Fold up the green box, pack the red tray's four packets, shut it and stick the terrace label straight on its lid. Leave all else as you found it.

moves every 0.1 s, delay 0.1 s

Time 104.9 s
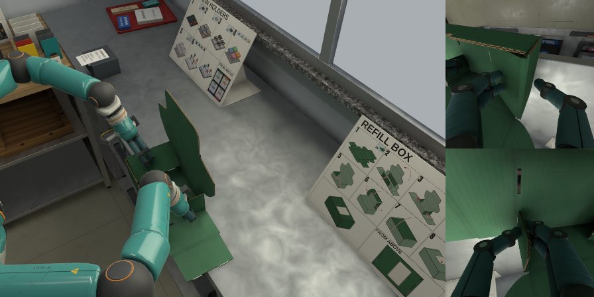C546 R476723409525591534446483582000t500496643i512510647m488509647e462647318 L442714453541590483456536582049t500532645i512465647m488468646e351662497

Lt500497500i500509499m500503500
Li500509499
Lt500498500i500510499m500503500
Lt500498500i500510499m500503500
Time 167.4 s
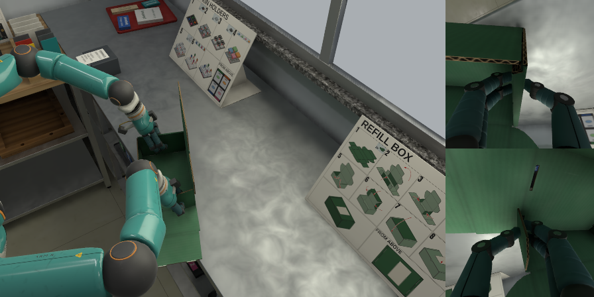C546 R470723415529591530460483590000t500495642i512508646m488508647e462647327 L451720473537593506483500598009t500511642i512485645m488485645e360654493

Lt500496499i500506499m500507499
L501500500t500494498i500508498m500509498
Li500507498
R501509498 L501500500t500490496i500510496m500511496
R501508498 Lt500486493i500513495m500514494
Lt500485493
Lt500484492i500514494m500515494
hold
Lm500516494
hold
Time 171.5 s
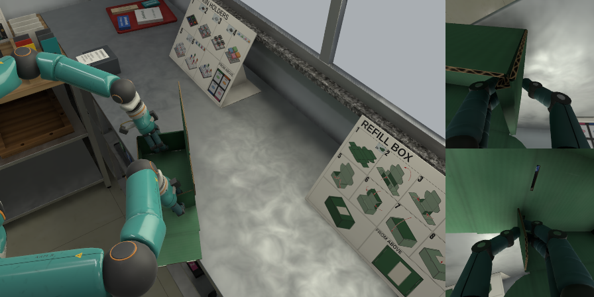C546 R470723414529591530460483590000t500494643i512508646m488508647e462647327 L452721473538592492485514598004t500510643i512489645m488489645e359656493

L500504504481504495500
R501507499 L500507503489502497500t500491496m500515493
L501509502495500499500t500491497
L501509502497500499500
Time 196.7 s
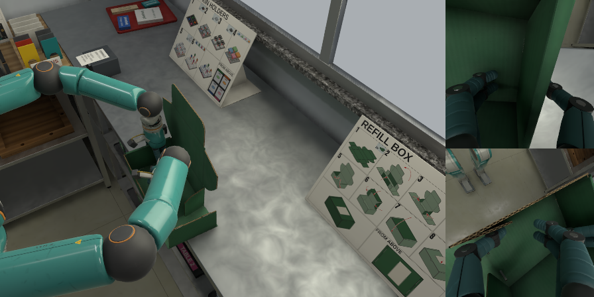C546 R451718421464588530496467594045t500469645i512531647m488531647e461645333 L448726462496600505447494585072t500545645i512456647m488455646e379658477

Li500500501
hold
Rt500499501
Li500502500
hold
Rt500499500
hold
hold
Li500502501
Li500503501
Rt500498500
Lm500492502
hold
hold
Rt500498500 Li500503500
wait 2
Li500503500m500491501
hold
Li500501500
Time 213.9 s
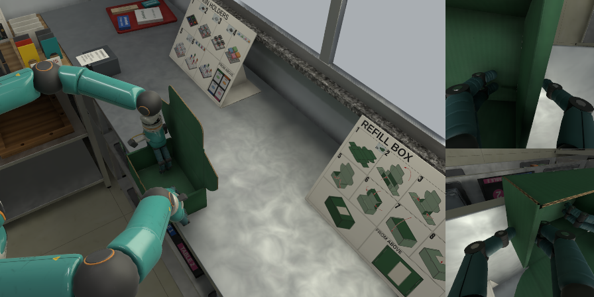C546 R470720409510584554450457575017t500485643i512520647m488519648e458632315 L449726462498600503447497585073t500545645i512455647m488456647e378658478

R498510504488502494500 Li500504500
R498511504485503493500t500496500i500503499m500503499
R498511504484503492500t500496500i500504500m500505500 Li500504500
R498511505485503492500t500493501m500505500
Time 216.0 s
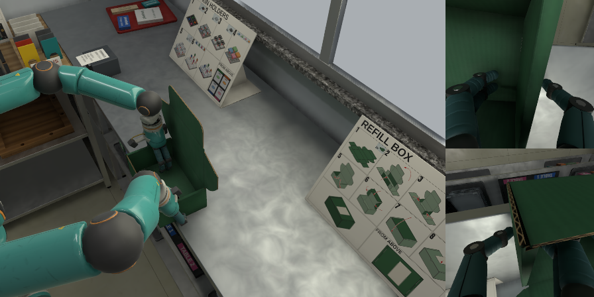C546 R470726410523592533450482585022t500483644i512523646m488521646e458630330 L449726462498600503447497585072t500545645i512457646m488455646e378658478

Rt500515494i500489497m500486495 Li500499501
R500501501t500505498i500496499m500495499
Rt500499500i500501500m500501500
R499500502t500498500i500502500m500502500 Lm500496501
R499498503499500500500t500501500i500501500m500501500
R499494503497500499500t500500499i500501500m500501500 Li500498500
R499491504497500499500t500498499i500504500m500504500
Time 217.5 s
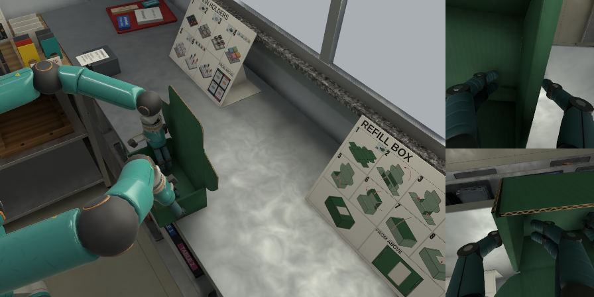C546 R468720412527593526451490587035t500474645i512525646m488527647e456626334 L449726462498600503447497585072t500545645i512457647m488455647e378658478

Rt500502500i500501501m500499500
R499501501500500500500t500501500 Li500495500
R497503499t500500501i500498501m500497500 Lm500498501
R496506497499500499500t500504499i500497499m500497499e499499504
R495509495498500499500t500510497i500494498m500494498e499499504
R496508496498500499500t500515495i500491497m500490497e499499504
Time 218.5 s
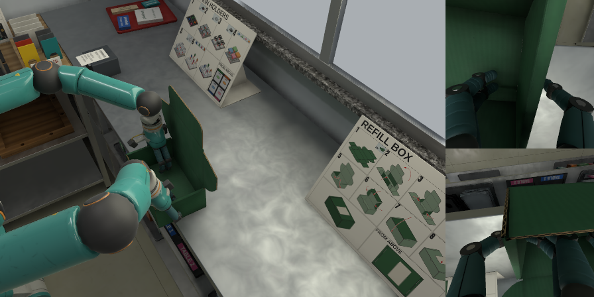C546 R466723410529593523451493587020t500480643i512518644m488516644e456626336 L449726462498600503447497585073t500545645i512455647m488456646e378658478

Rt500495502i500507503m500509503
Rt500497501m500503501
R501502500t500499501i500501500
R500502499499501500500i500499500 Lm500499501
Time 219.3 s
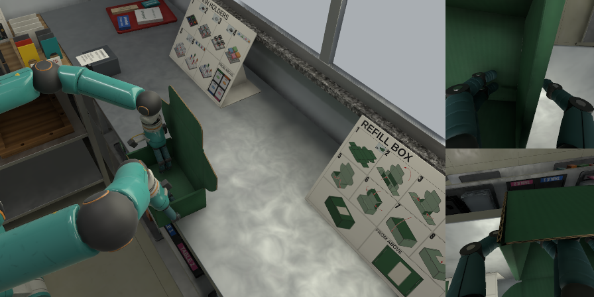C546 R465724409529593523451494587033t500475646i512526648m488524647e456625336 L449726462499600503447497585073t500545645i512455647m488456647e378658478

R498500499 Li500498500
R498500499i500496499 Li500499500
R498501499i500496499 Li500499500
R497501498i500496499
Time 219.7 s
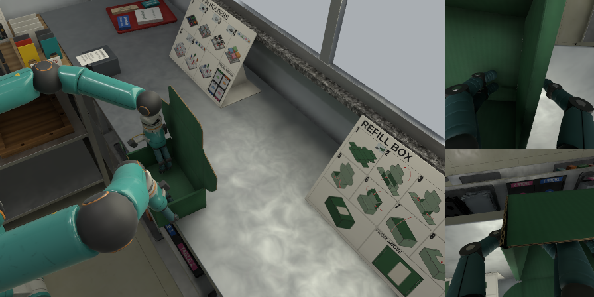C546 R464723409529593523451494587032t500475646i512524647m488524647e456625336 L449726462498600503447497585073t500545645i512455647m488456646e378658478

R497501498
hold
Rt500501500i500496499 Li500500501
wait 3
R499501499
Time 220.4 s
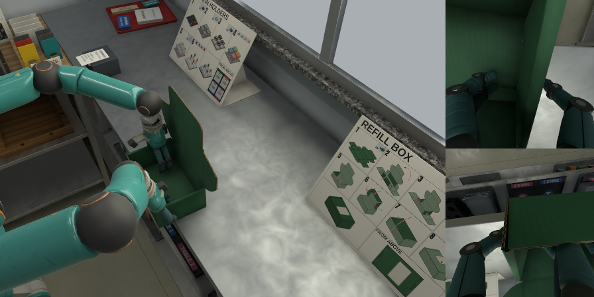C546 R463723408529593523452494587031t500476646i512523647m488524647e456625335 L449726462498600503447497585073t500545645i512455646m488456646e378658478

R498501499i500497499 Li500501500
R497501499t500502499
R497501499
R498501499500499500500
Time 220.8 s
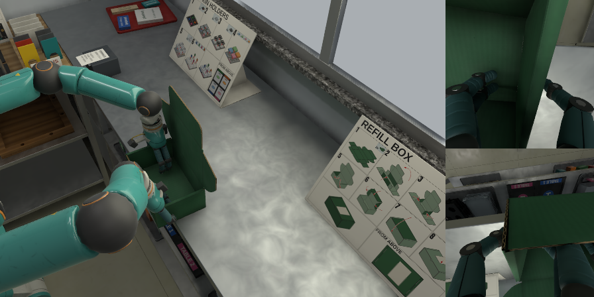C546 R462723408529593522452494587030t500476645i512522646m488524647e456625335 L449726462498600502447497585073t500545645i512455646m488456646e378658478

Ri500498499 Li500501501
hold
Lm500499502
Li500502501
hold
R501501500t500501500i500499500m500501500
R503500502t500499500i500499500
R506499504t500495500i500504500m500505500
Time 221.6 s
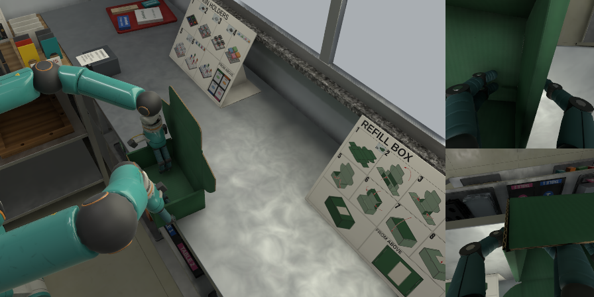C546 R462723408528593522452494587030t500476645i512523646m488524647e456625335 L449726462498600502447497585073t500545645i512455647m488456647e378658478

R509498507t500494500i500505500m500504500
R510496510t500493500i500508500m500506500
R508493512t500493500i500510500m500507500 Li500502500m500498501
R506492511i500509500
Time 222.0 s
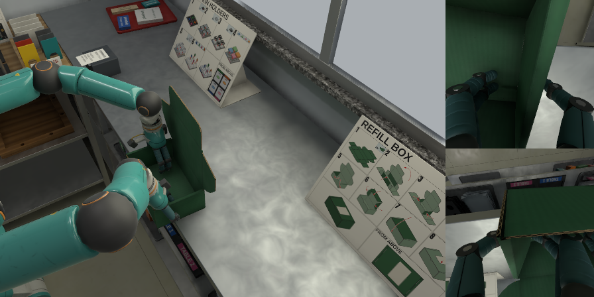C546 R465722410528593523451494587041t500470645i512528646m488528647e456625336 L449726462498600503447497585073t500545645i512455647m488456647e378658478

R505494508t500495500i500508500m500506500
R504496506t500496500i500503500 Lm500498500
Ri500499500
Ri500498500 Li500502500
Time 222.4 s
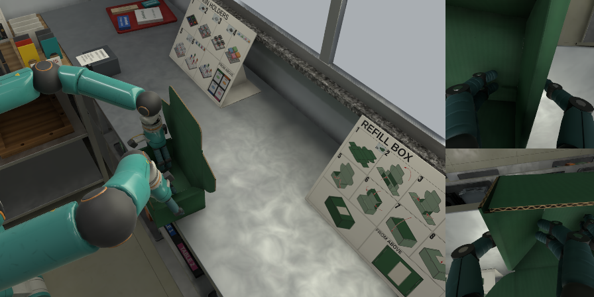C546 R467719413529593523451494587056t500463645i512537646m488535647e455625338 L449726462498600503447497585072t500545645i512455647m488456647e378658478

hold
hold
R502501498t500495500i500504500m500505500
R503501497i500505500 Li500503500
Rt500496500i500505500
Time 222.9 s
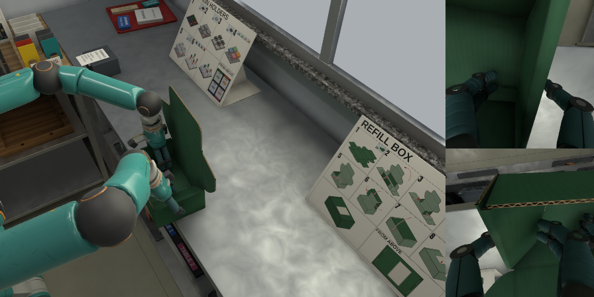C546 R467719414529593523451494587059t500461645i512537647m488536647e455625338 L449726462498600502447497585073t500545645i512455646m488456646e378658478

R501502499t500499500i500503500
Rt500501500i500501500
Ri500499500 Lm500498501
Li500503501
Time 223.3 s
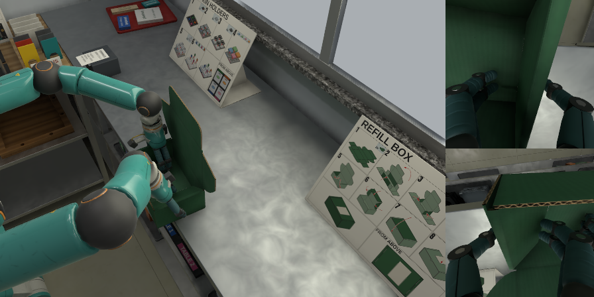C546 R467719413529593523451494587066t500458645i512542646m488540647e455625337 L449726462498600503447497585073t500545645i512455646m488456646e378658478

Ri500498500 Lm500498502
hold
Ri500498500
Rt500503500i500499500m500497500
R501502501t500505500i500496500m500496500
R502503501t500506500i500495500m500496500 Li500503500m500498501
R502504500t500506500i500494500m500495500
R502504499t500505499i500494499m500495499
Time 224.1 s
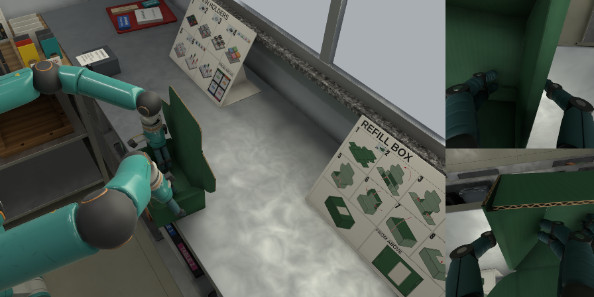C546 R467720413528593523451494587059t500462645i512539647m488537647e455625337 L449726462498600503447497585072t500545645i512456647m488456647e378658478

R502504499t500505499i500494499m500495499 Li500503500
R503504498t500505499i500494499m500495499
R503503498t500504500i500494500m500496500
R502503498t500504500i500495500m500496500
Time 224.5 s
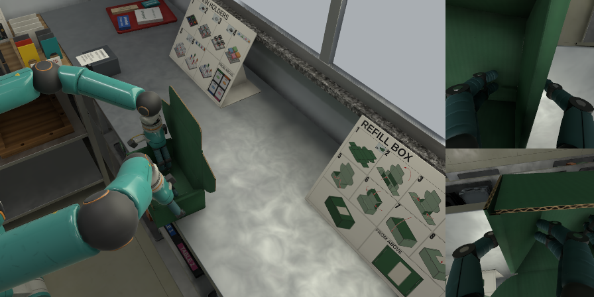C546 R468721412529593523451494587048t500468645i512535646m488532646e456626337 L449726462498600503447497585072t500545645i512456647m488456647e378658478

R502503497t500503500i500495500m500496500e499497500
R503503497t500503500i500495500e500499498
R502502498t500503500i500494500m500497500e500499498
R502502498t500503500m500497500
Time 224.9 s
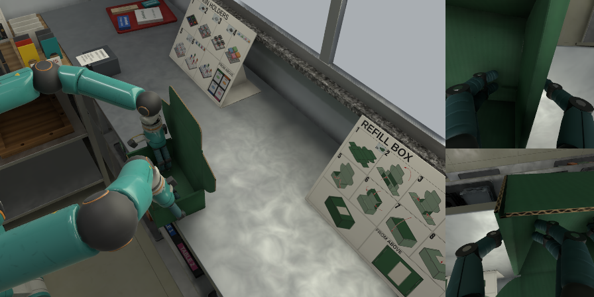C546 R468722411529593523451494587040t500472645i512531646m488528646e456625336 L449726462498600503447497585072t500545645i512457647m488456647e378657478

R502501499t500503500i500495500m500497500 Li500501500
Rt500504499i500494499m500496500
Rt500498501i500497500m500501501 Lm500498500
hold
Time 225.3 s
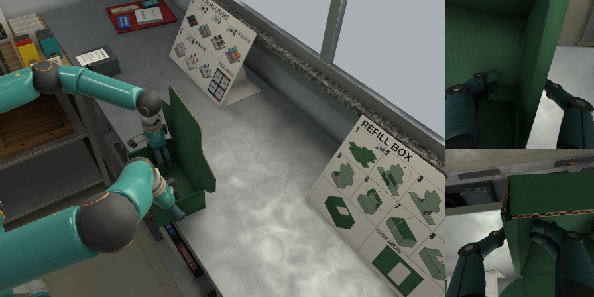C546 R469723410528593523451494587033t500476644i512528647m488525646e456626336 L449726462498600503447497585072t500545645i512457647m488456647e378658478

Ri500498500
Li500501501
Ri500497500 Lm500499501
Li500500501
Ri500496500
R501501501497500499500
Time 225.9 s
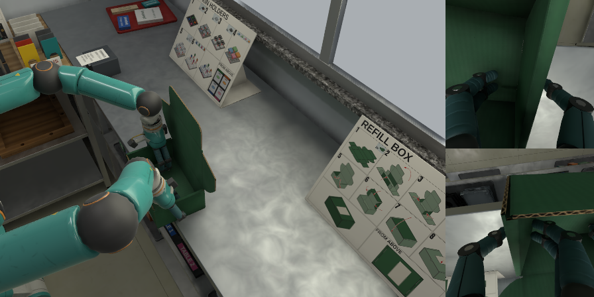C546 R469722410528593523451494587036t500473645i512527647m488526647e456626336 L449726462498600503447497585072t500545645i512456646m488455646e378658478

R501502502493501498500
R501503504489502497500i500497499 Lm500499501
R501503505485503496500
R501504505483503495500
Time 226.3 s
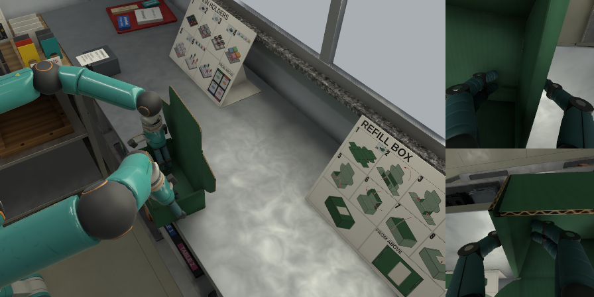C546 R469723411532594511453506588035t500473645i512525647m488526647e455625342 L449726462498600503447497585072t500545645i512456646m488455646e378658478

R501504505483503494500
R501504505483503494500 Li500499501
R500504505484503495500
R500504503487503496500i500501500 Lm500500501
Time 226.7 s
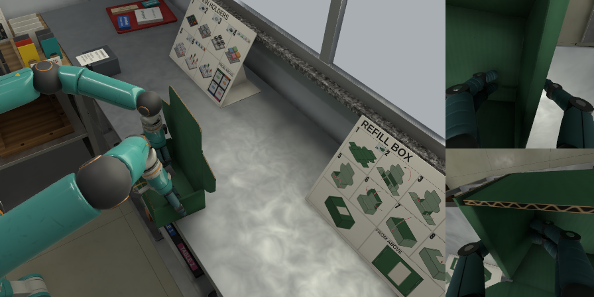C546 R469724412539591486458531585035t500473645i512524646m488526647e450627357 L449726462498600503447497585072t500545645i512456646m488455646e378658478

R501503502491502497500m500495500e489506522 Lm500500502
R501501501495501498500
R501500500m500495500
R502500500i500501501m500495500 Lm500500501
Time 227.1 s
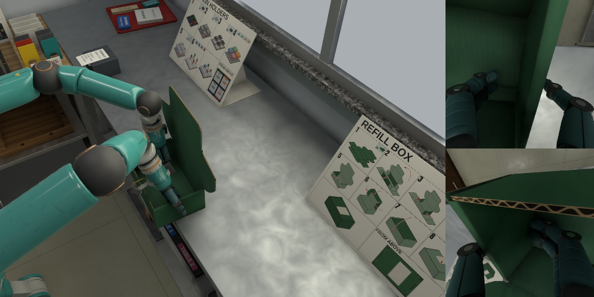C546 R469724412542587475462542582035t500472646i512526646m488523647e445630366 L449726462498600503447497585072t500545645i512456647m488455647e378657478

R502499499t500505499i500498500m500496499
R502499498t500514496i500490498m500489497
R502499498t500522492i500483495m500482493 Li500498500
R503499498t500522492i500480494m500479492
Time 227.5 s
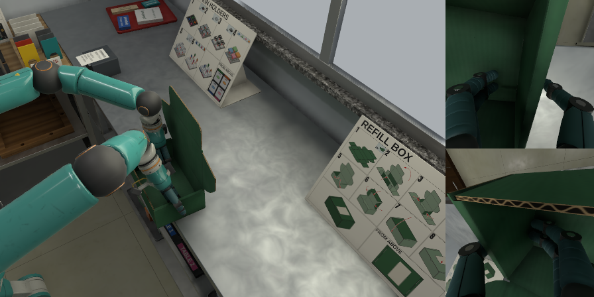C546 R470724412542587475461542582032t500476645i512527647m488523647e446629366 L449726462498600502447497585072t500545645i512456647m488455647e378657478

R503498498i500478493m500477491
R502499498t500518493
R501499499t500518493i500484495m500482494
Rt500517493 Li500497500
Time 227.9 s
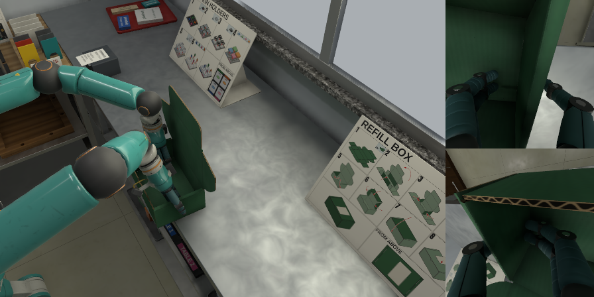C546 R470724411542587476461542582014t500483643i512515644m488513644e446629365 L449726462498600503447497585072t500545645i512457647m488456647e378657478

R500499501t500517493i500489497
Rt500517493i500490497m500487496
Ri500490497m500487495
Rt500517493m500486495 Li500497500
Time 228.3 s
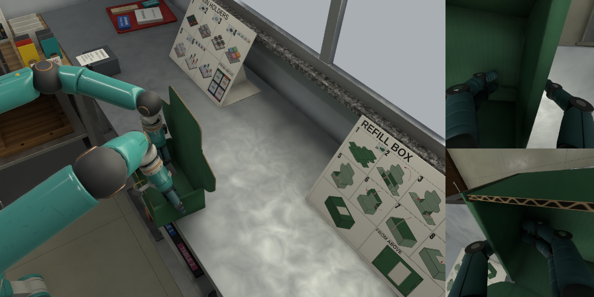C546 R471723410542587475462542582007t500486643i512511644m488510644e446629364 L449726462498600503447497585072t500545645i512456647m488456647e378657478

Ri500489496 Lm500500501
Rt500518492m500485494
Ri500488495
Rt500516492i500490496m500487495 Lm500500501
R500499501503499501500t500513494i500493497m500490496
R500499500506498501500t500510496i500495499m500492497 Lm500500501
R500498499511498502500t500508497i500497499m500493497 Lm500500501
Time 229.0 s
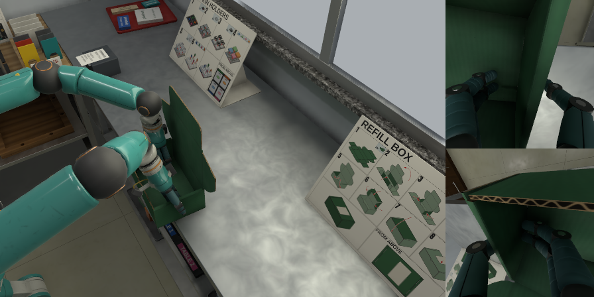C546 R470723410542588477461540583007t500486644i512511644m488509645e447628363 L449726462498600503447497585073t500545645i512455647m488456647e378657478

R500498497515498504500t500507498m500494498 Lm500500501
R500497497517497505500t500506498i500498499 Lm500501500
R500498497517497506500i500497499
R501499497517497506500m500493497e511497463
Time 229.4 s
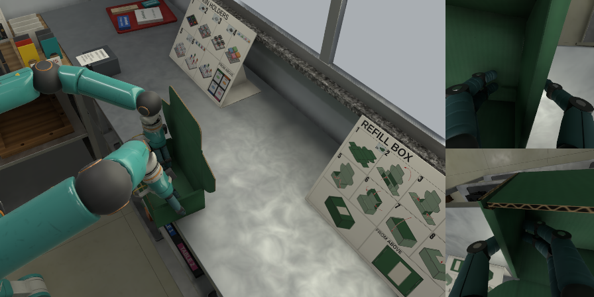C546 R470723410538592497456521587007t500487644i512512645m488510646e451625351 L449726462498600503447497585073t500545645i512455646m488456646e378657478

R502500497517497507500 Li500499501m500500501
R502500497517496508500t500504499m500493498
R502501497517496508500
R502501498516497508500i500498500
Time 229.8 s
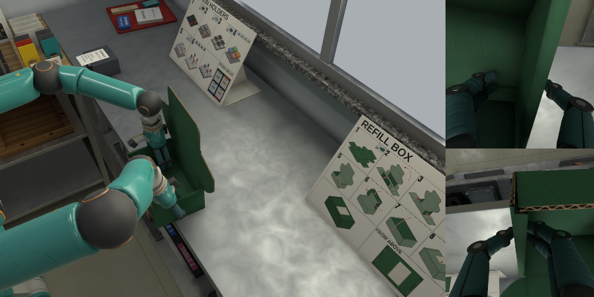C546 R470723409528593522451494587006t500488644i512511645m488510646e456626335 L449726462498600502447497585073t500545645i512455646m488455646e378658478

R502502498515497508500i500497500m500492497
R501502498512497507500m500491497
R501502499508498504500i500497499m500491496
R501502500504500502500m500490496
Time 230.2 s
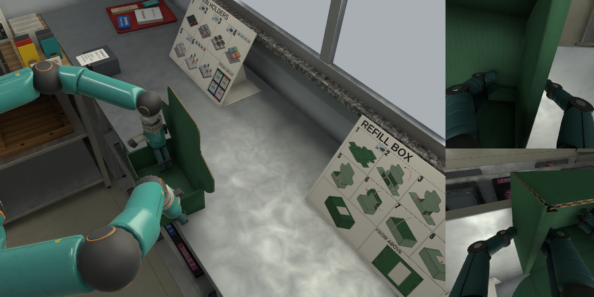C546 R470723409517589543449470581006t500488644i512511646m488511647e458630321 L449726462498600503447497585073t500545645i512455646m488456646e378658478

Re500500498
Li500500501
hold
Rt500505498i500496498m500489495 Lt500499501m500501501
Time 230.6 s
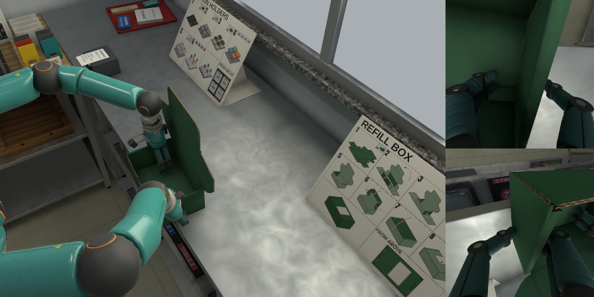C546 R470723409515587546450467580006t500488644i512511646m488511647e459631320 L449726462498600502447497585073t500545645i512455646m488456646e378658478

R501502500498500499500t500508497i500493497m500486493 L499507501t500499500i500501500
R500501501496501498500 L498506501503500501500t500497500i500504500m500504500
R500501501493502497500t500508497m500485493 L498504501503500499500t500497500i500503500m500503500
R499501501491503496500 L497502500504500498500t500493499i500507500m500507500
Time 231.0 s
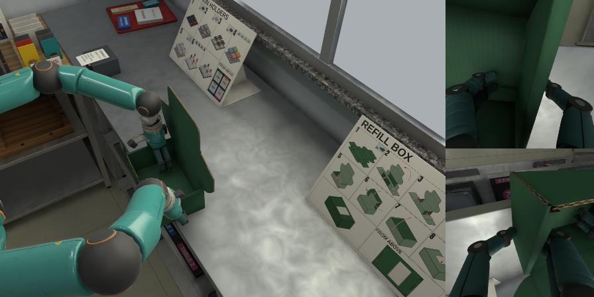C546 R470723409518589542450471581005t500488644i512511645m488510647e458630321 L449726462499600503447497585070t500543645i512456646m488456646e378657478

R499501501489503495500 L496500500504500498500t500488499i500510500m500510500
R498501501489503494500e495491527 L497498500503500498500i500511500
R498501501489503494500 L498496500503500497500t500488498i500513499m500510499
R498501501489503495500 L499494499503500496500i500510499m500509499
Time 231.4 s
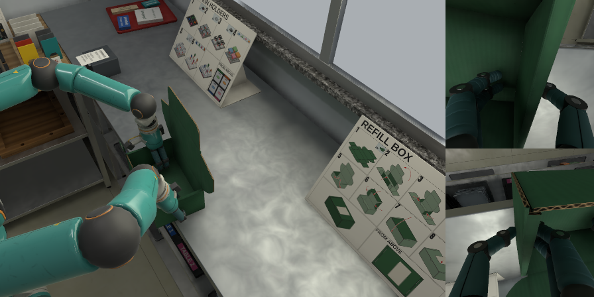C546 R470723409526592528451488586005t500488644i512510645m488509646e457627330 L448726462503600507447496585051t500532645i512464646m488465646e376656480

R499502500492502496500 L498495499502500496500t500491499i500510499m500510499
R499502500495502497500t500510496m500488495 L498496499502501496500t500502502i500502501m500502501
R500501500497501498500 L497497499502501496500t500501502i500500501m500500501
L497497499502501496500i500501501m500500501
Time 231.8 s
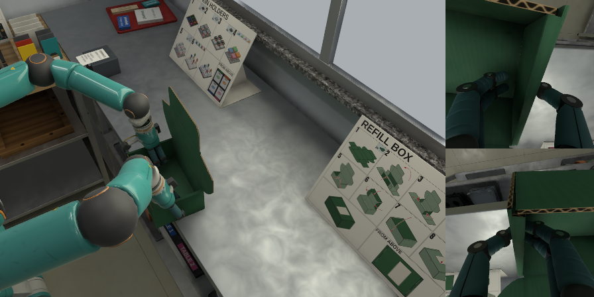C546 R470723409532593517453500589005t500487645i512509645m488508646e455625338 L447724462509599511447496585036t500526644i512473646m488473646e373655483

L497498499502502495500t500498500m500502500
L497498499502502495500t500498500m500503500
L496499499502502495500m500502500
Ri500496499m500489495 L496499500502502495500t500494499i500504499m500505499
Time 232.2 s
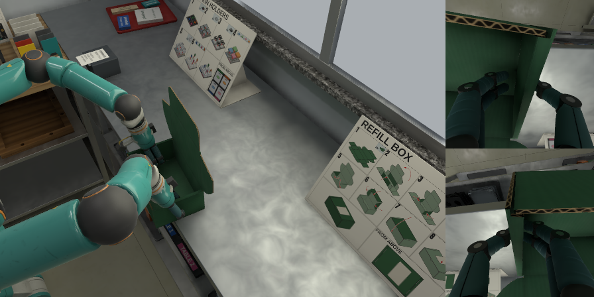C546 R470723409532593517453500588005t500487645i512509645m488508646e455625339 L446722461517598513449497586034t500526645i512474646m488475647e370653485

L497499499502502495500t500496500i500505500m500505500
L497498499502502496500t500496500
L497498499502502496500t500497501i500504501m500504501
L497498499502502495500t500497500i500504500m500504500e493495505
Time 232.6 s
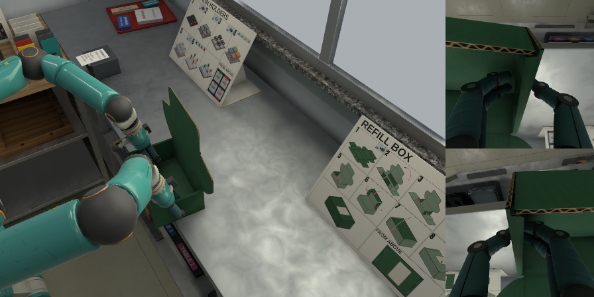C546 R470723409532593517453500588005t500487645i512509645m488508646e455625339 L445722461524596516451498587025t500521645i512478646m488479646e367653488

L496498499502501495500t500496500i500505500m500505500
L496498499502501496500t500496500i500505500m500505500
L498499500501501497500t500496500i500505500m500505500
L498500500501501498500t500499500i500501500m500502500
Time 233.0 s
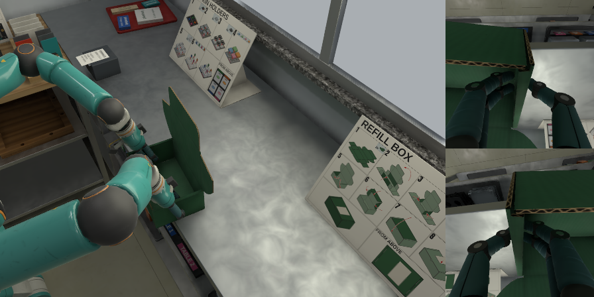C546 R470723409532593517453500588005t500487645i512509645m488508646e455625339 L443721461531593518453498588016t500517645i512484647m488484647e364651490

L499500500t500495498i500504498m500505498
Lt500491496i500507497m500508496
Lt500490496i500508497m500509496
Lt500495498i500505498m500506497
